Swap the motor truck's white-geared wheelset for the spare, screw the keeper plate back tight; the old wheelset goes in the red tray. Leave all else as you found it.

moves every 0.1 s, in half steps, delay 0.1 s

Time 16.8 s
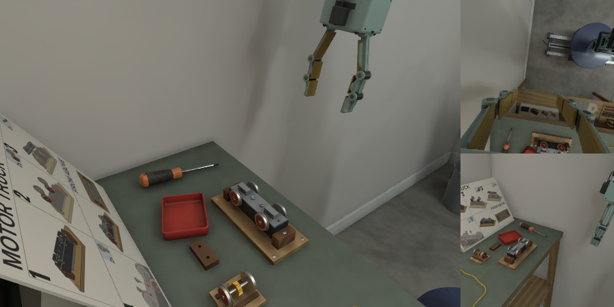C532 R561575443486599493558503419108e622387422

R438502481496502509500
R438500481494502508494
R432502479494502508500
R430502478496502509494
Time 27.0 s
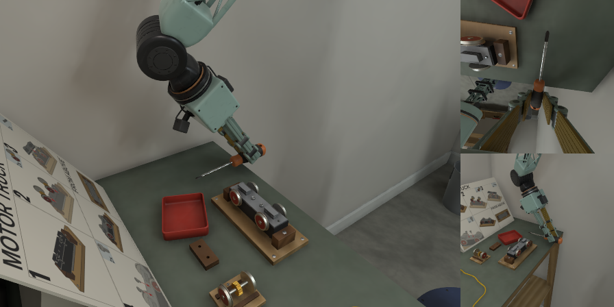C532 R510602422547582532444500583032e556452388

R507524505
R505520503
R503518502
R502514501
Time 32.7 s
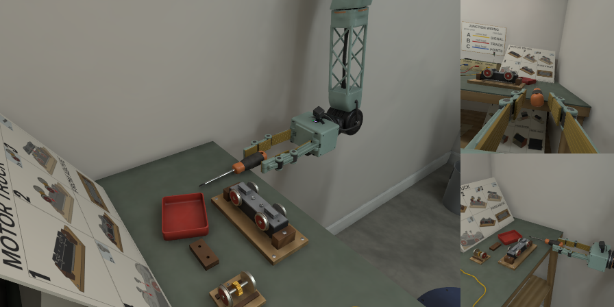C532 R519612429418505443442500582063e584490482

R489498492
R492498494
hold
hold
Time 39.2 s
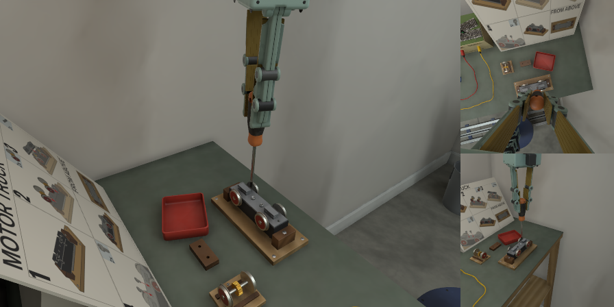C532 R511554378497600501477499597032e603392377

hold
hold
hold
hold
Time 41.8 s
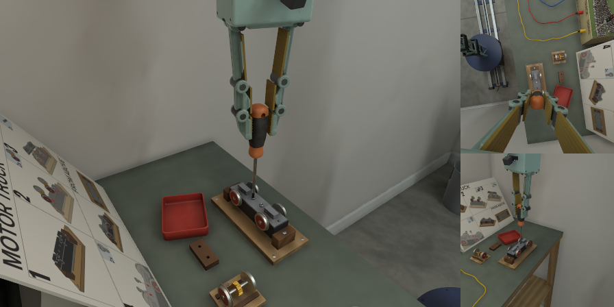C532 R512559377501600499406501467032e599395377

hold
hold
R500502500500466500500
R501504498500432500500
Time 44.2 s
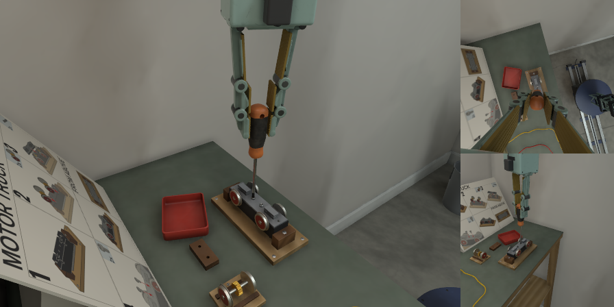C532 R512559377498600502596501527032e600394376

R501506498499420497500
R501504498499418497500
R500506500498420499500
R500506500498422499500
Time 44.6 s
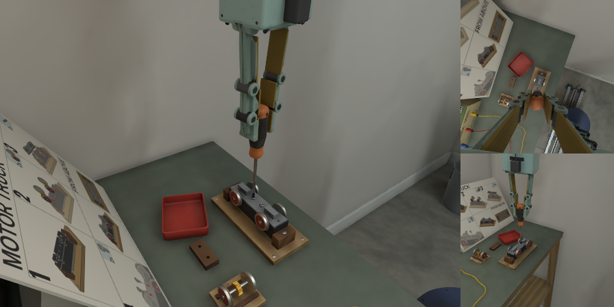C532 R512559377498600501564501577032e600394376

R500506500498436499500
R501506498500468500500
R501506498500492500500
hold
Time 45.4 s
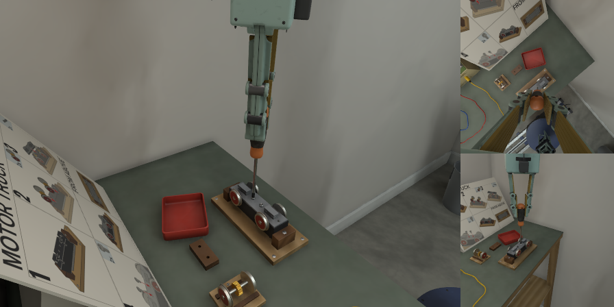C532 R512559377498600500525500597032e600394376

R500498500500566500500
R500500500500580500500
R500498500500580500500
R499500502498580499500
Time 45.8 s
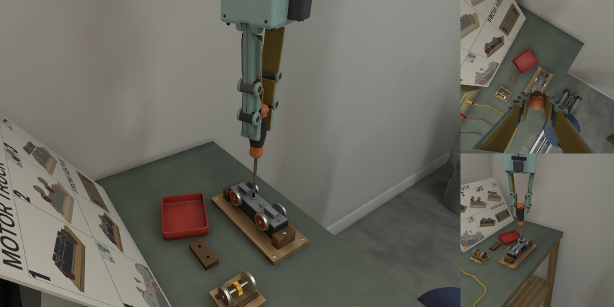C532 R512558377498600501561500580032e600394376

R500500500500580500500
R500500500500580500500
R501498498500580500500
R500498500498580499500
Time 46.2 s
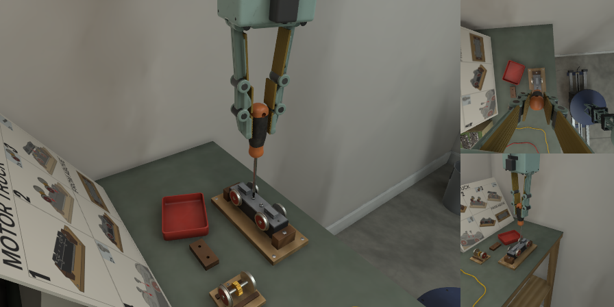C532 R512558377499600501595501531032e600394376

R500500500498580499500
R500500500498582499500
R500502500498582499500
R500502500500582500500
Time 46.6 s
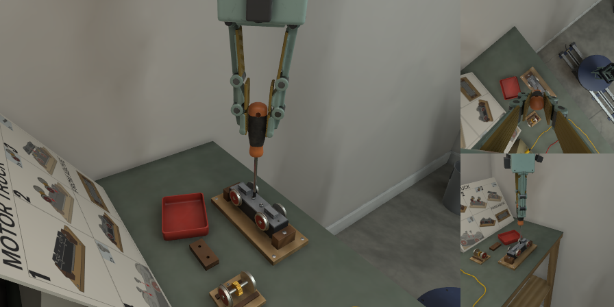C532 R512558377500600501596500472032e599394376

R500502500500584500500
R500502500500584500500
R500502500498584499500
R500502500498584499500
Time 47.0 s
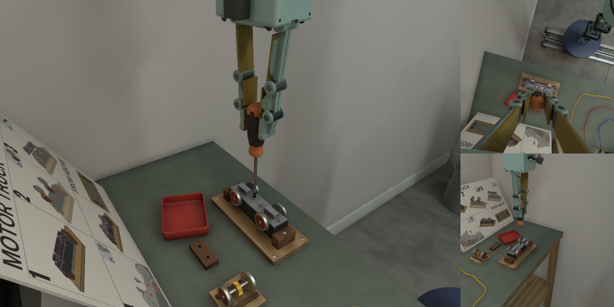C532 R512558377501600501561500421032e599395376

R500502500500584500500
R500502500500584500500
R500502500500584500500
R500502500498584499500
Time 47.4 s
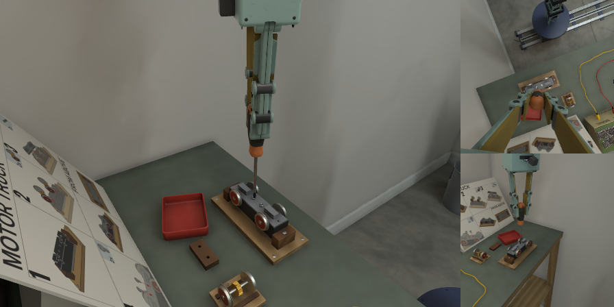C532 R512558377502600500502500400032e599395376

R500502500500584500500
R500502500500584500500
R500502500500584500500
R500502500500584500500
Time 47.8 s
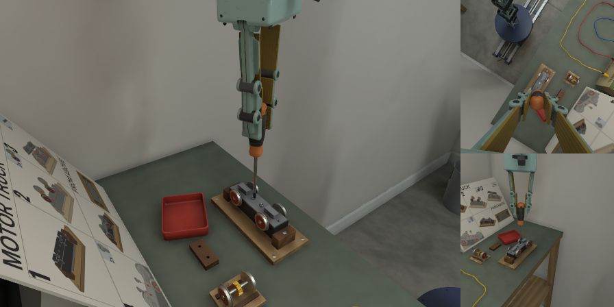C532 R512558377502600499443500418032e598395377

R500502500499584502500
R498502499500582500500
R498502499500580500500
R498502499500580500500
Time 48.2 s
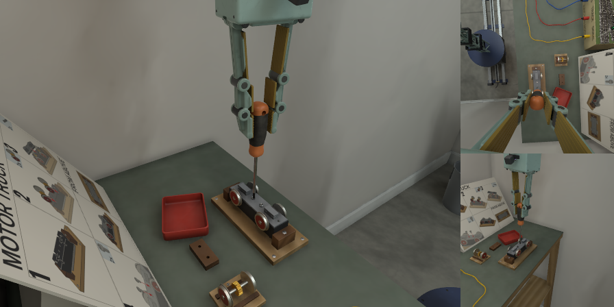C532 R512558377501600498406500467032e599395377

R500502500499582502500
R500502500499582502500
R500504500500570500500
R500508500500540500500
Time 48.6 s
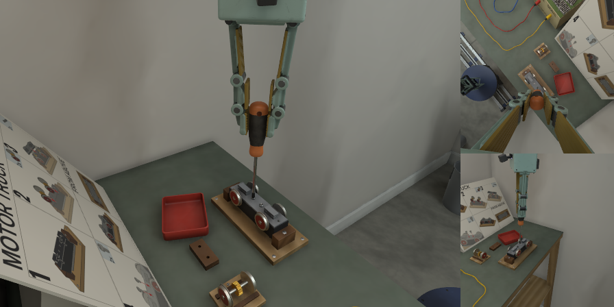C532 R512558377500600498404501527032e599394377

R500512500500502500500
R499512502500460500500
R498512499500430500500
R498512499502418501500
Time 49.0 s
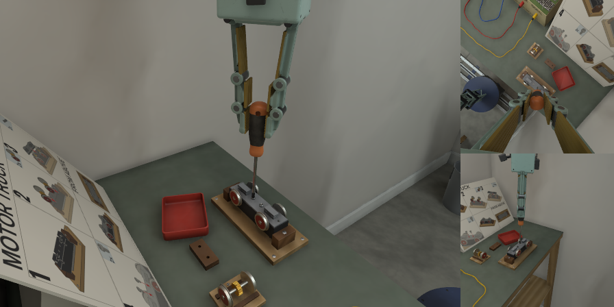C532 R512558377500600497405501533032e599394378

R501510498502418501500
R500510500499416502500
R500510500499414502500
R500510500500414500500
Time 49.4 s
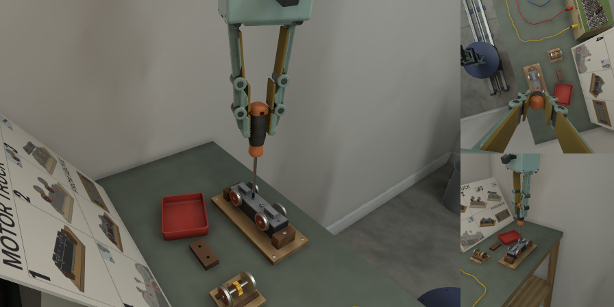C532 R512558377501600498404500474032e599395377

R500508500502414501500
R500502500503414502500
R500502500501416503500
R500502500502416501500
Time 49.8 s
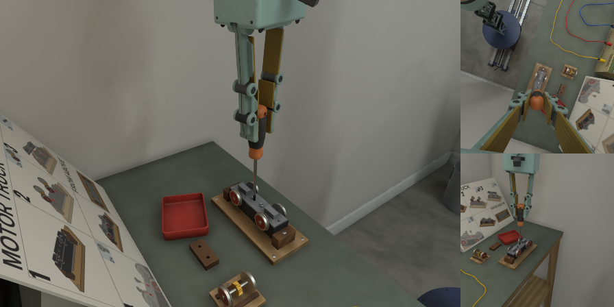C532 R512559377501600498444499417032e598396377

R499502502502416501500
R500502500501414503500
R499502502501414503500
R499502502501416503500
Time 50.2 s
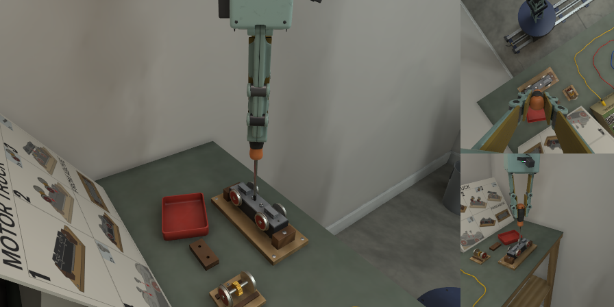C532 R512559377502600499497499400032e598396377

R499502502501418503500
R499502502502418501500
R499502502503418502500
R500502500503418502500
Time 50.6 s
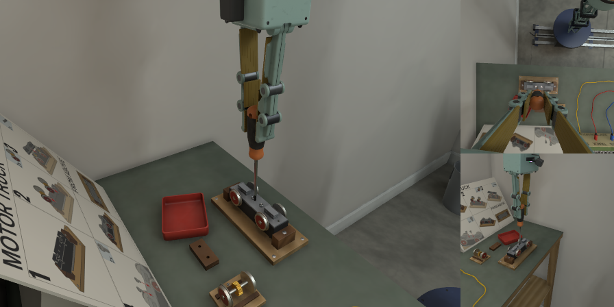C532 R512559377501600499556498417032e598396377

R502502501502420504500
R499502502502420501500
R498502503502420501500
R497502501502418501500
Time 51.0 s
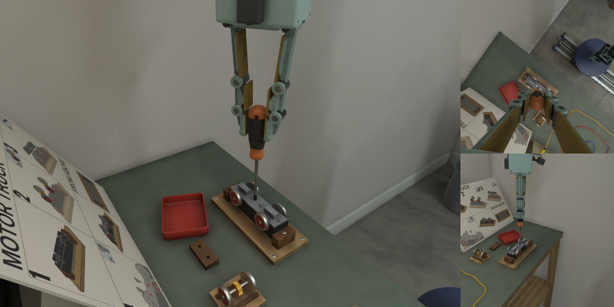C532 R512559377501600499593499463032e599395377

R499502502503418502500
R499502502502418504500
R499502502502420504500
R499502502501420503500
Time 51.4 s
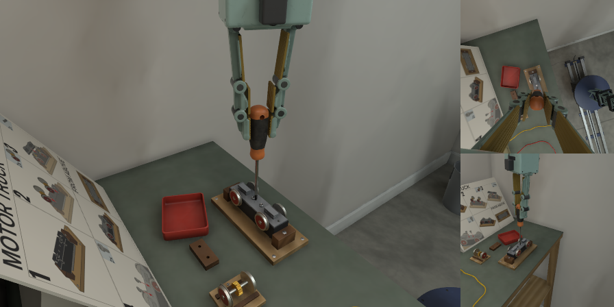C532 R512559377501600499597499524032e598395377

R497502501501420503500
R497502501501420503500
R497502501499418504500
R499502502499418504500
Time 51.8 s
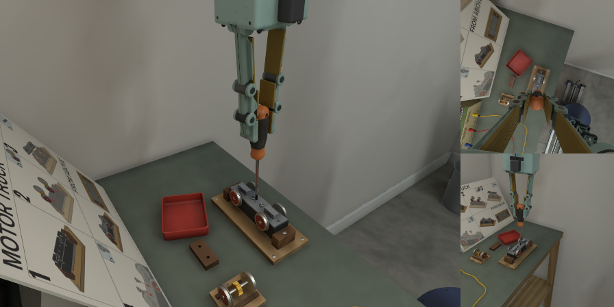C532 R512559377501600499567500574032e598395377

R499500502501430503500
R498500499501460503500
hold
hold
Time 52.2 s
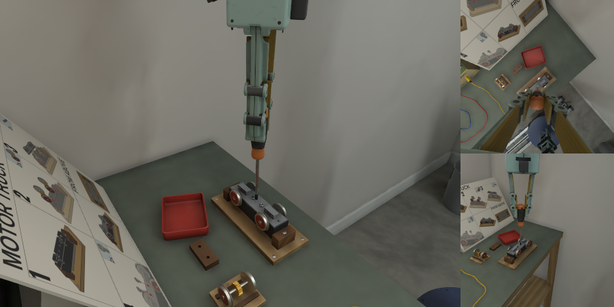C532 R512559377501600499525501597032e599395377

R497496501
R497492501500506500500
R499492502500534500500
R502498501500564500500
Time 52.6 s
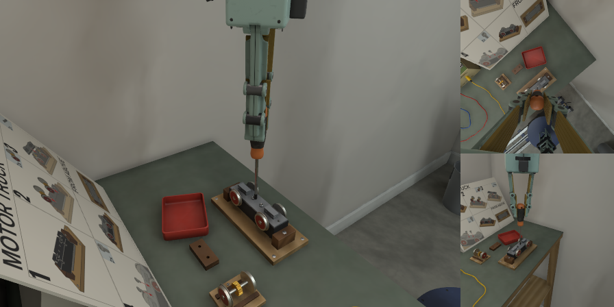C532 R512558377501600499526501597032e599395377

R503500499500578500500
R500500500500580500500
R498500499500580500500
R500500500500580500500
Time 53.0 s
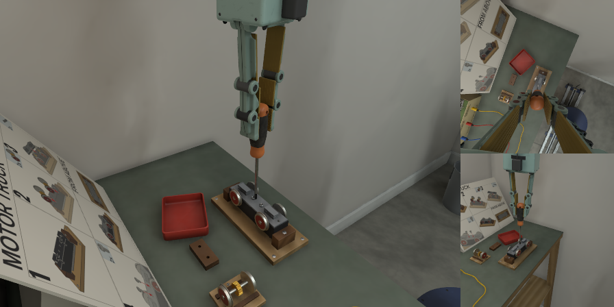C532 R512558377500600499571501570032e599394377

R500500500500582500500
R500498500500582500500
R500500500500580500500
R500500500501580498500
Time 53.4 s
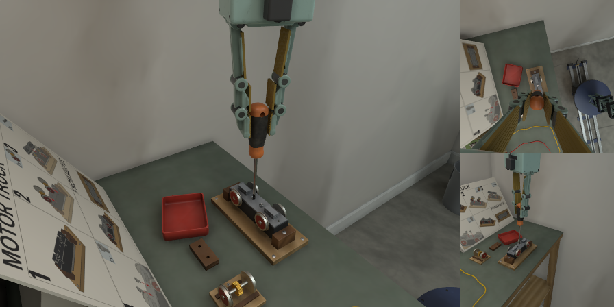C532 R512558377499600499599501517032e600394377

R500500500500580500500
R500500500500580500500
R500498500500582500500
R500500500498582499500
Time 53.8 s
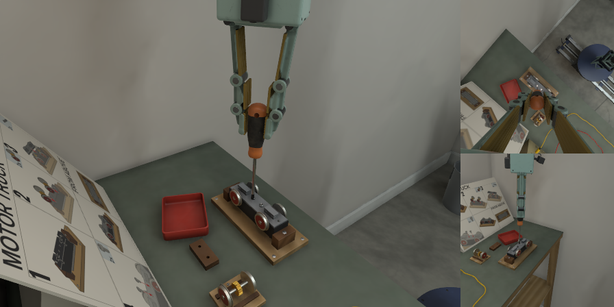C532 R512558377499600500591501458032e600394376

R500500500498580499500
R500500500500580500500
R500500500500580500500
R500500500500580500500
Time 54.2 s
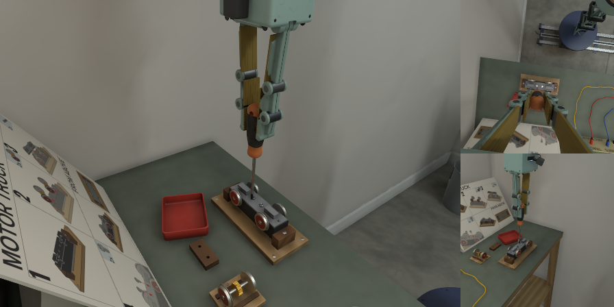C532 R512558377499600500543500410032e600394376

R500500500500580500500
R500500500501580498500
R500500500501582498500
R500500500500582500500
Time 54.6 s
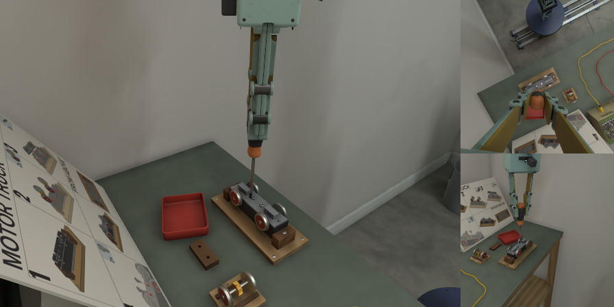C532 R512558377499600500492500400032e599394376

R502500501500580500500
R500500500501580498500
R500500500501582498500
R502500501501580498500
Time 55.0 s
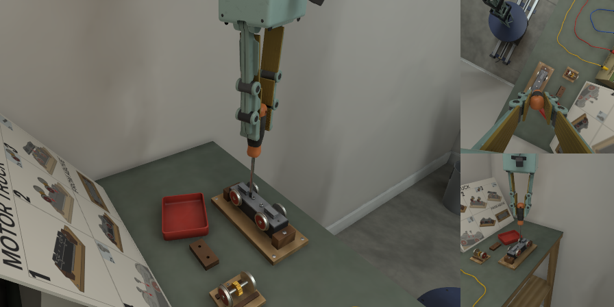C532 R511558377499600500431500428032e600394376

R502500501501580498500
R500502500499580497500
R502502501499582497500
R503502499499582497500
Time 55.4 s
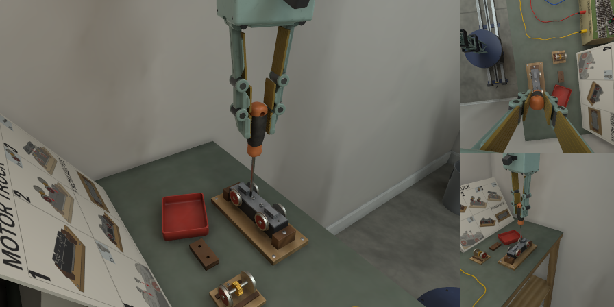C532 R511558377499600500404499473032e599394376

R503502499501582496500
R503502499501582496500
R503506499499558494500
R503512499498524496500
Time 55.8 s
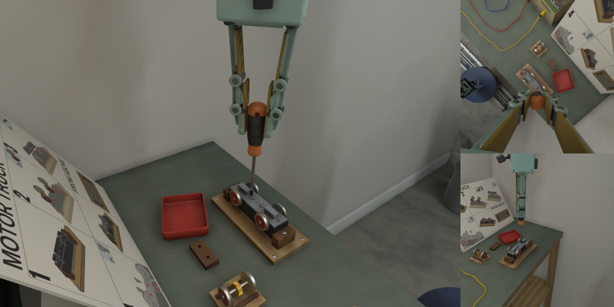C532 R511558377499600501406499534032e600394376

R501514498498480496500
R503514499498440499500
R503514499498420499500
R501514498498416499500
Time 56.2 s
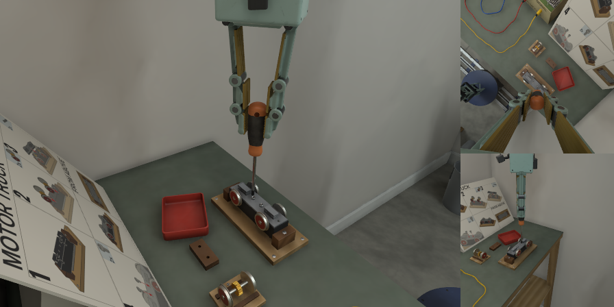C532 R512558377500600501403500525032e599395376

R498514499499416497500
R498510499498416499500
R500508500498416499500
R502508501498418499500
